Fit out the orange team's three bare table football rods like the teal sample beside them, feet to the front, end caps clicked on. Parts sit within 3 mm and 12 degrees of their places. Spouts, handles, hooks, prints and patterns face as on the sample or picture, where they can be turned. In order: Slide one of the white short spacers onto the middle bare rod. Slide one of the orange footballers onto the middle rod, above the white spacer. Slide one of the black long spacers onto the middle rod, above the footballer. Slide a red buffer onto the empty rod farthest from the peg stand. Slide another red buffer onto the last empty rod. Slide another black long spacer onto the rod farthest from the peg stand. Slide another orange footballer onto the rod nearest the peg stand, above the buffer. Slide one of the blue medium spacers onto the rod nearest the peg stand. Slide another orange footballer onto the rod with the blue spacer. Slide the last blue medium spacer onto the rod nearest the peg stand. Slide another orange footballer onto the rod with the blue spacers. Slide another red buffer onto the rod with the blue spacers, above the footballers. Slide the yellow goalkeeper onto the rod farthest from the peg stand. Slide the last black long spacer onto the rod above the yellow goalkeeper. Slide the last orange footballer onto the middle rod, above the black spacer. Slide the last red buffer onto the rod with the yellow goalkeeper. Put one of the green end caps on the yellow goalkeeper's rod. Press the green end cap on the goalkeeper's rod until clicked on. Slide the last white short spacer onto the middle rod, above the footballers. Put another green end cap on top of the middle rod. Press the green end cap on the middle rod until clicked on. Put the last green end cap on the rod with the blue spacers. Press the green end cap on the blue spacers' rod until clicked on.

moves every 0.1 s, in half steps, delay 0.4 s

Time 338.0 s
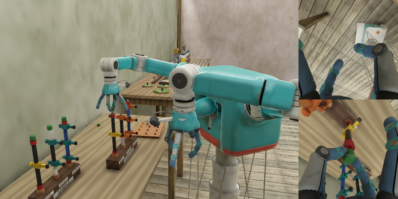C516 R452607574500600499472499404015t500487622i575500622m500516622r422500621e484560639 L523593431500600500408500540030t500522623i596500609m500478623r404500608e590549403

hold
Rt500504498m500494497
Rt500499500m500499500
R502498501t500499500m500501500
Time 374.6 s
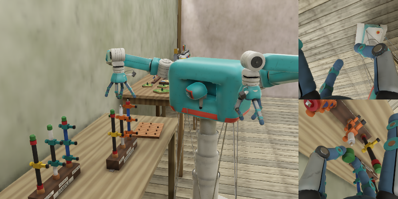C516 R459597600500600500473500404016t500486623i582500620m500515623r424500622e446557670 L592593501500600500401500483030t500522623i596500609m500478623r404500608e663549514

hold
R501520502
R501542502499500502500
R499544502
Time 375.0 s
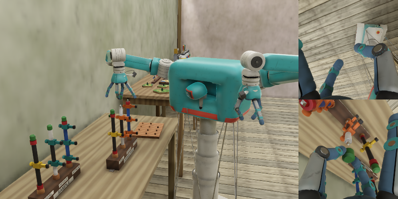C516 R459597600500600500472500404016t500486623i582500620m500515623r424500622e446557670 L592593501500600500401500483030t500522623i596500609m500478623r404500608e663549514

R500532500
R502520501
R502512501
R501506502
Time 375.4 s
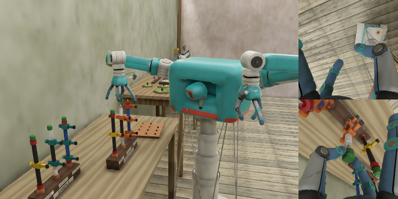C516 R459603600500600500472500404016t500486623i582500620m500515623r424500622e445560670 L592593501500600500401500483030t500522623i596500609m500478623r404500608e663549514

hold
hold
Rt500507497m500490496r501500500
Rt500502499m500496499r501500500
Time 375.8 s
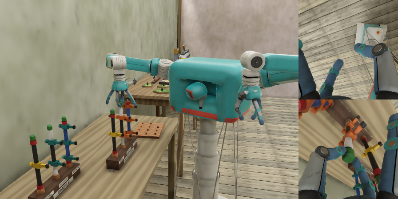C516 R459608600499600500472500404016t500486623i582500620m500515623r424500622e445561670 L592593501500600500401500483030t500522623i596500609m500478623r404500608e663549514

Rt500499500m500501500r499500500
R500492500t500498500m500502500r499500500
R500474500t500497500m500503500
R502458501t500497500m500503500
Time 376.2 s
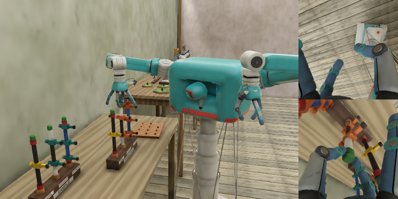C516 R459608600499600500472500404016t500486623i582500620m500516623r425500622e445561670 L592593501500600500401500483030t500522623i596500609m500478623r404500608e663549514

R502468501t500497500i502500499r498500499
R501486502501500498500i508500495r489500494
Rt500498500r488500493
Ri510500492r489500493
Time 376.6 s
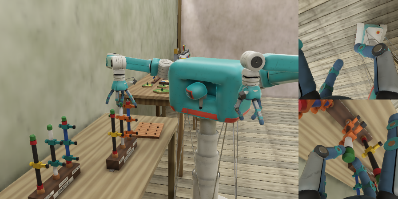C516 R459605600500600500472500404022t500483623i582500620m500518623r424500622e445559670 L592593501500600500401500483030t500522623i596500609m500478623r404500608e663549514

Rt500505500i509500492m500495500r488500491
Rm500494500
R500498500t500505500m500494500
Rt500505500m500494500
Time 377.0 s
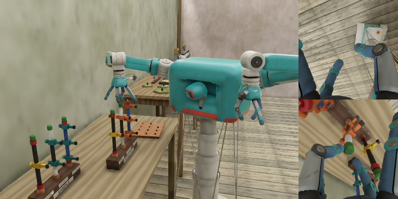C516 R459602600501600500472500404026t500480623i588500616m500520624r414500617e445559670 L592593501500600500401500483030t500522623i596500609m500478623r404500608e663549514

Rt500505500m500494499
Rt500505500m500493499
Rt500505500m500494500
Rt500505500m500495500
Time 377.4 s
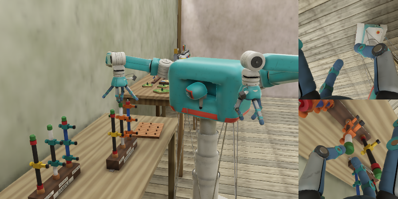C516 R459602600500600500472500404016t500486623i592500612m500515624r404500609e445559670 L592593501500600500401500483030t500522623i596500609m500478623r404500608e663549514

Rt500505500m500494500
Rt500503498m500495497
Rt500512493i502500498m500482489r502500501
R502502501t500515490i498500501m500478485r506500505
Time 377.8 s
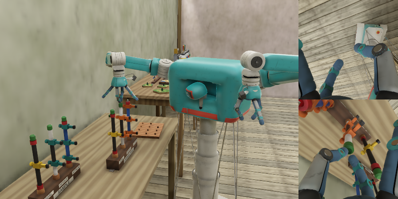C516 R459602600500600500472500404002t500492623i592500612m500508624r404500609e445559670 L592593501500600500401500483030t500522623i596500609m500478623r404500608e663549514

R502506501t500507496i493500505m500489494
R501508502t500503499i496500503m500495498r505500504e501496504
R499506502t500502499i501500499m500496498r505500504
Rt500503498i505500497
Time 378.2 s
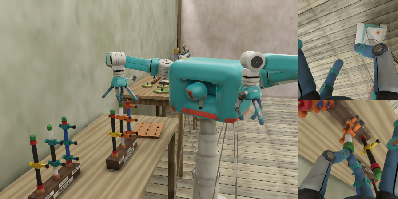C516 R459602600500600500472500404000t500495623i591500613m500504623r406500610e445559670 L592593501500600500401500483030t500522623i596500609m500478623r404500608e663549514

Rt500512492i506500496m500482488r502500501
Rt500522484i504500497m500471474r500500499
Rt500526479i500500499m500466466r501500501
R501502502i498500502r506500503
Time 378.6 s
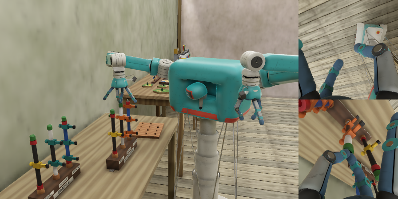C516 R459603600500600500472500404000t500495623i584500618m500504623r411500615e445559670 L592593501500600500401500483030t500522623i596500609m500478623r404500608e663549514

R501508502i498500501m500466467r506500504
R501514502
R501522502500500500500i498500501r505500503
R499528502i496500502r504500502
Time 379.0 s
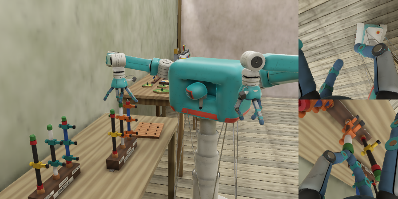C516 R459604600500600500472500404000t500496622i587500616m500503622r413500616e445559670 L592593501500600500401500483030t500522623i596500609m500478623r404500608e663549514

R499532504i495500503r502500501
R499536504t500524481i495500503r502500501
Ri496500502
Rm500466468
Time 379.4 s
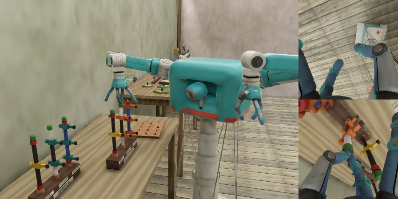C516 R460604599499600498472498404000t500497622i584500618m500503622r420500620e445559670 L592593502499600500401499483030t500522623i596500609m500478623r404500608e663549514

hold
Ri498500501r501500500
R499532504i498500501
R499522504r501500500
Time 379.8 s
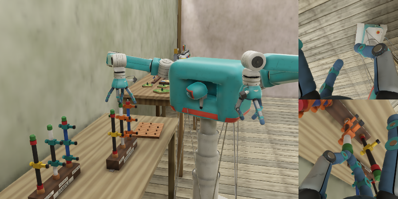C516 R459604599499600498472498404000t500497622i579500621m500503622r422500621e445559671 L593593502499600500401499483030t500522623i596500609m500478623r404500608e663549514

R499512504r501500500
R499506504
R499502504i499500500
R499500504
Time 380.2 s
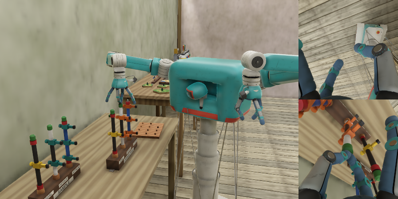C516 R459604599499600498472498404000t500497622i577500622m500503622r423500621e445559670 L593593502499600500401499483030t500522623i596500609m500478623r404500608e663549514

hold
hold
R496478513t500521483i502500499m500470472r498500499
R489456528t500505493i510500495m500488488r491500496
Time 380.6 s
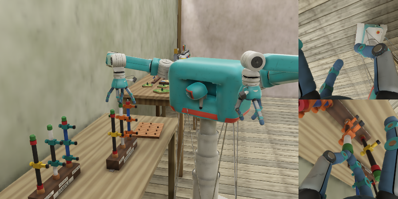C516 R459604599500600499472499404000t500496622i576500622m500503622r424500622e445559670 L592593501500600500401500483030t500522623i596500609m500478623r404500608e663549514

R479456556500502500500t500486500i515500491m500512499r484500491
R466472584t500485501i514500491m500522502r486500491
R460484599500504500500t500482502i511500492r488500491
R459490602i507500494
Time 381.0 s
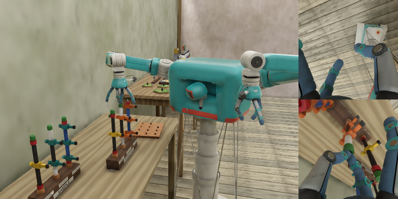C516 R458601601500600500472500404000t500496622i576500621m500503622r423500621e446557673 L592593501500600500401500483030t500522623i596500609m500478623r404500608e663549514

R460494599500502500500t500494501i505500496
R460496599500504500500m500502500
R460496599r499500499
R457496602502504501500
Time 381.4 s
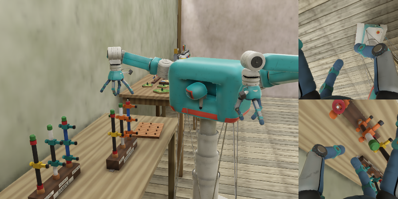C516 R451596619500600499470499405029t500479623i592500612m500521623r407500611e451553693 L592593501500600500401500483030t500522623i596500609m500478623r404500608e663549514

R457496600
R457496600500502500500
R459496601500504500500
R459496601e551488540
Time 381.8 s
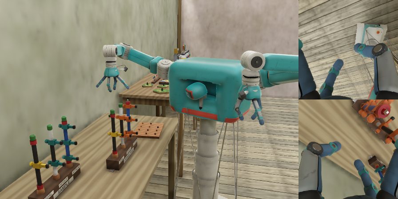C516 R442595640500600499468499405036t500475623i596500608m500524623r404500609e463548712 L592593501500600500401500483030t500522623i596500609m500478623r404500608e663549514

R457496600
R458496598500502500500
R460496599500504500500
R460496599502504501500
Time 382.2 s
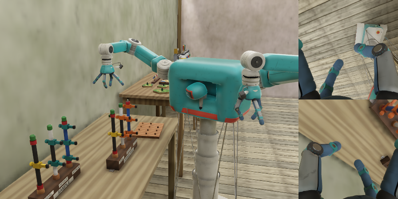C516 R433595662500600499466499406036t500475623i596500608m500524623r404500608e475544723 L592593501500600500401500483030t500522623i596500609m500478623r404500608e663549514

R458496598502504501500
R457496600
R459496601499504502500
R461496597
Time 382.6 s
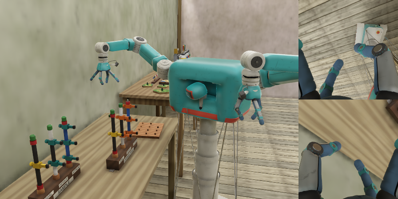C516 R425594683500600499464499407036t500475623i596500608m500524623r404500608e483542727 L592593501500600500401500483030t500522623i596500609m500478623r404500608e663549514

R465494583502502501500
R472496565502502501500
R485498535
hold
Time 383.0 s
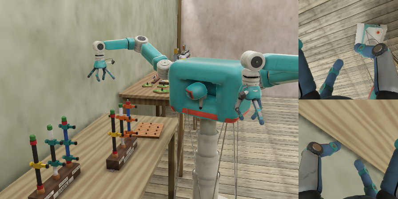C516 R416594704499600499461499408036t500475623i596500608m500524623r404500608e484542728 L592593501500600500401500483030t500522623i596500609m500478623r404500608e663549514

hold
hold
B501500499
B505500491
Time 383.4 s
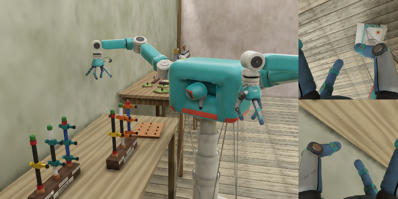C516 R411594716499600499461499408036t500475623i596500609m500524623r404500608e483542727 L592593501500600500401500483030t500522623i596500609m500478623r404500608e663549514

B512500476
R499498502 B521499458
L494500498 B529499443
R498500501 B533498434
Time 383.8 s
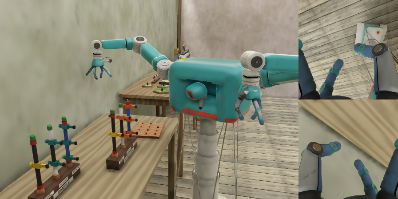C516 R411594716499600499461499408036t500475623i596500609m500524623r404500608e483542727 L592593501499600500401500483030t500522623i596500609m500478623r404500608e662549513

L498498500 B535497429
B536496432
B533495444
B526494459
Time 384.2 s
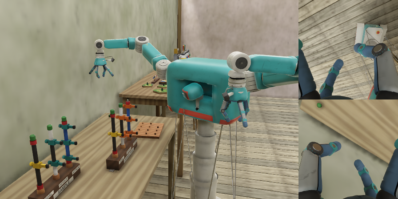C516 R415594728499600500450499413036t500475623i596500609m500524623r404500608e490542732 L569593494500600500400500495030t500522623i596500609m500478623r404500608e637549494

B518493478
R502498498 L506496500 B510491501
R500498498 L508496501
hold
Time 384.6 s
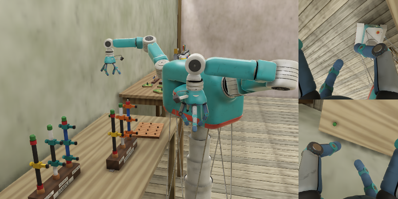C516 R431594751499600500432499427036t500475623i596500609m500524623r404500608e505542738 L530593488500600501402500517030t500522623i596500609m500478623r404500608e598549474

hold
L500498500
hold
hold
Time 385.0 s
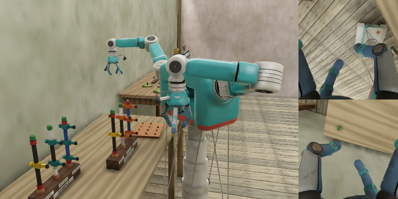C516 R430594751499600500431499428036t500475623i596500609m500524623r404500608e502542737 L525593487500600500402500519030t500522623i596500609m500478623r404500608e597549473

hold
hold
hold
R496522504 B500500500
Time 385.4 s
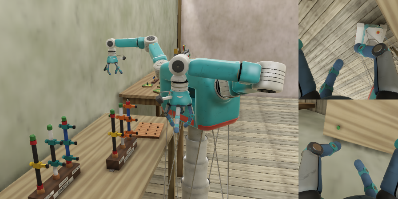C516 R431594751499600500431499428036t500475623i596500609m500524623r404500608e502542736 L525593487500600500402500519030t500522623i596500609m500478623r404500608e597549473

R493550511
R487574517
R483588517
R483594517
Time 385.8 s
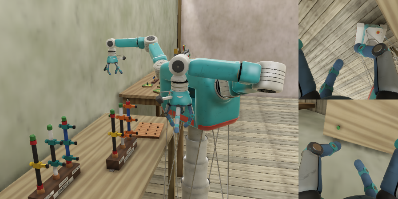C516 R430594751499600500431499428036t500475623i596500608m500524623r404500608e502543737 L526593487500600500402500519030t500522623i596500609m500478623r404500608e597549473

R483596519
R483594521
R483594519
R483594519
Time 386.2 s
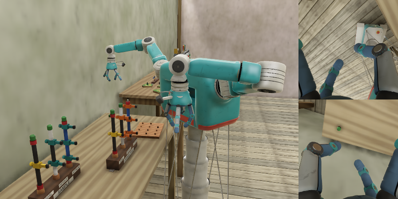C516 R427611754499600500431499428036t500475623i596500609m500524623r404500608e496546736 L526593487500600500402500519030t500522623i596500609m500478623r404500608e597549473

R483596519
R485596519
R483596519
R483592519
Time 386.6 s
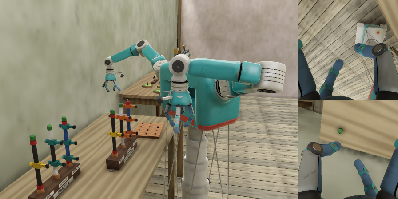C516 R424632758499600500431499428036t500475623i596500609m500524623r404500608e485552734 L526593487500600500402500519030t500522623i596500609m500478623r404500608e597549473

R483592519
R487580517e469590484 Le498500500
R489562513e485580491 Le498500500
R497532508e496548498
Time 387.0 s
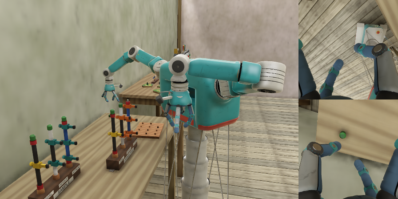C516 R420653762499600500431500428036t500475623i596500609m500524623r404500608e471564729 L526593487500600500402500519030t500522623i596500609m500478623r404500608e597549473

hold
R500496500500500500500
hold
hold
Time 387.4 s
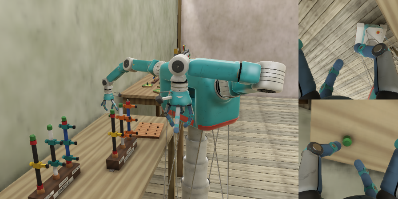C516 R417669766499600501431500427036t500475623i596500609m500524623r404500608e467580727 L526593487500600500402500519030t500522623i596500609m500478623r404500608e597549473

R502528500
R502554500
R502556500e503570492
R502538502
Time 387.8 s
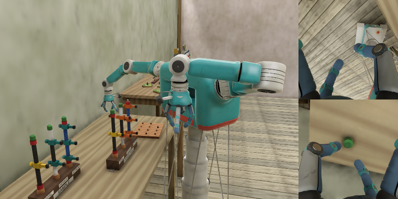C516 R416669766499600501431500427036t500475623i596500609m500524623r404500608e467580727 L526593487500600500402500519030t500522623i596500609m500478623r404500608e597549473

R504516504
hold
hold
hold
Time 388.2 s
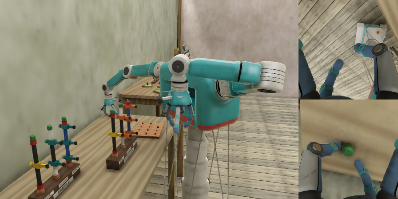C516 R417678766499600500431500427036t500475623i596500609m500524623r404500608e467592725 L525593487500600500402500519030t500522623i596500609m500478623r404500608e597549473

Rt500506500m500494500
hold
Rt500506500m500494500
Rt500506500m500494500
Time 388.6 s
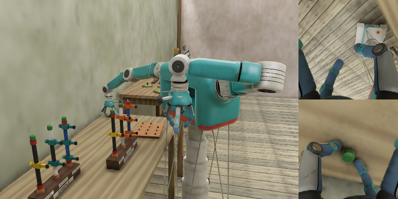C516 R417680766499600501431500427036t500475623i596500609m500524623r404500608e467593724 L526593487500600500402500519030t500522623i596500609m500478623r404500608e597549473

Rt500506500m500494500
Rt500506500m500494500
Rt500502499m500497499
Rt500505497i499500501m500492496r502500501
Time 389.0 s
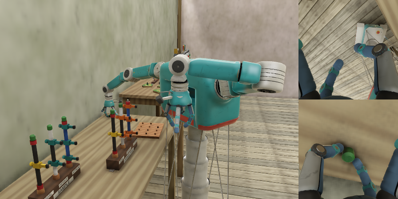C516 R417680766499600501431500427024t500481623i596500609m500519624r404500608e467593724 L526593487500600500402500519030t500522623i596500609m500478623r404500608e597549473

Rt500508495i496500504m500487492r505500504
Rt500510495i495500504m500486492r505500504
R502484498t500509495i495500504r505500504
R502460496i495500504r505500504
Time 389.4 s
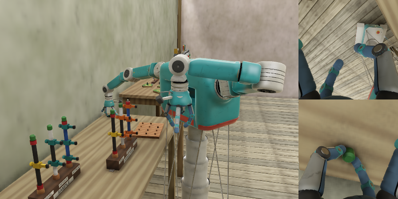C516 R417680766499600501431500427018t500485624i596500609m500516624r404500608e467593724 L526593487500600500402500519030t500522623i596500609m500478623r404500608e597549473

R505440486i495500504m500488494r505500504
R514436465i494500504r506500504
R521436449500498500500
R528440430i495500503r506500503
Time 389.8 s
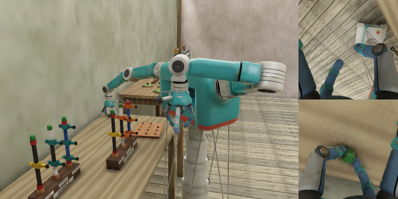C516 R417678765499600501431500427015t500486623i591500613m500514623r409500613e467588726 L525593487500600500402500519030t500522623i596500609m500478623r404500608e597549473

R531446418i494500503r506500503
R532450410498498500500i494500503r506500503
R534452410498496498500
R534452410i495500502r504500502
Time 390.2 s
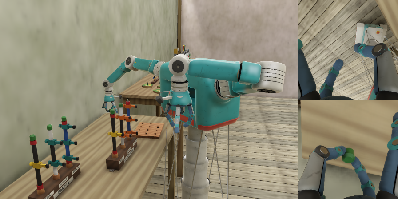C516 R420665758499600501432500427015t500486623i585500617m500514623r416500617e473566731 L526593487500600500402500519030t500522623i596500609m500478623r404500608e597549473

R534452410500498498500
R534454410500498500500
R534452408498498500500
R534452410498498498500
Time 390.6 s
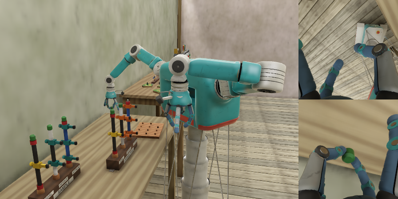C516 R427655738499600501433500426015t500486623i579500620m500514623r422500620e482552733 L526593487500600500402500519030t500522623i596500609m500478623r404500608e597549473

R532452412500498498500
R532452410500496500500
R532452412
R534452412
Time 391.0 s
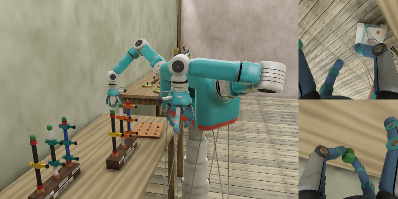C516 R434645719499600500434500425015t500486623i576500621m500514623r424500621e488544733 L526593487500600500402500519030t500522623i596500609m500478623r404500608e597549473

R532452410498498498500
R532454410
R532452410498498500500
R532452412500496500500
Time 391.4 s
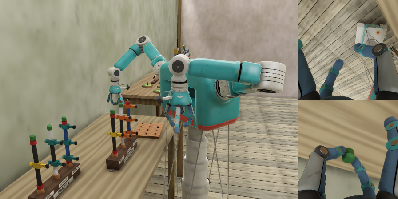C516 R440635699499600501435500424015t500486623i576500621m500514623r424500621e491541732 L526593487500600500402500519030t500522623i596500609m500478623r404500608e597549473

R532452412
R532452412
R532452412500498500500
R532452410
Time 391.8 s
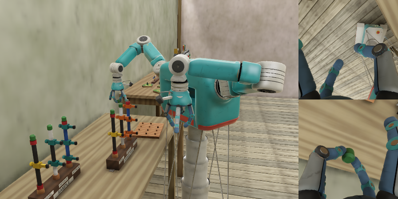C516 R447625680499600500437499423015t500486623i576500621m500514623r424500621e488543732 L526593487500600500402500519030t500522623i596500609m500478623r404500608e597549473

R532452410498498498500
R532452412498498498500e411540434
R532452410500496500500
R532452410
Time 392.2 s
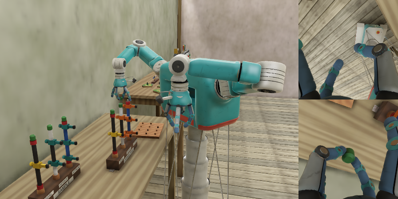C516 R454615660499600500438500421015t500486623i576500621m500514623r424500621e473552727 L526593487500600500402500519030t500522623i596500609m500478623r404500608e597549473

R532454412
R528462430498498500500
R523470446
R514482471
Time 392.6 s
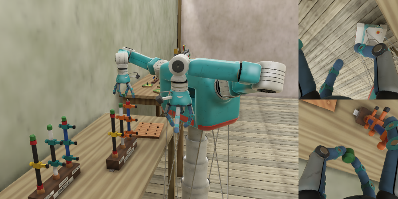C516 R461605641500600500440500420015t500486623i576500621m500514623r424500621e454560709 L526593487500600500402500519030t500522623i596500609m500478623r404500608e597549473

R507490488
hold
hold
hold
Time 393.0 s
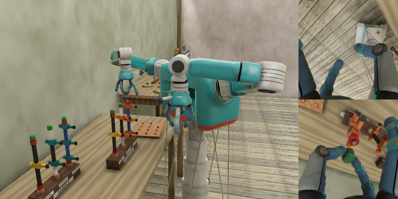C516 R466598627500600500441500419015t500486623i576500621m500514623r424500621e446560694 L526593486500600500402500519030t500522623i596500609m500478623r404500608e597549473

R500522500502500500500
R500546500
R502546500
R502532502
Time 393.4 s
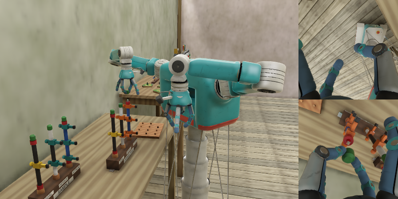C516 R467597626500600499441500419015t500486623i576500621m500514623r424500621e446559694 L526593487500600500402500519030t500522623i596500609m500478623r404500608e597549473

R502520502500500502500
R502512500
R502506500
hold
